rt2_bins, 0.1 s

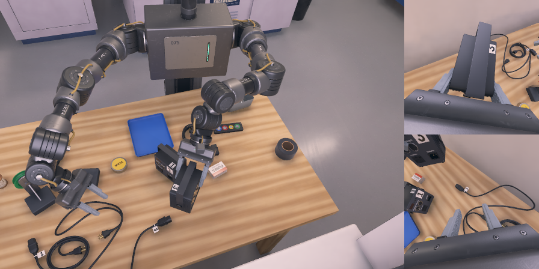R 732 -363 201, 26 59 -77, 92 -40 0, 48. L 699 -75 240, 58 -31 -75, -47 -88 0, 70. Base. Camera 1134 -155 1090, -58 14 -81, 15 99 6

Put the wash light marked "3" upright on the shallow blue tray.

0 127 117 137 128 128 128 145 127 128 131 128 129 127 131 128 128 128
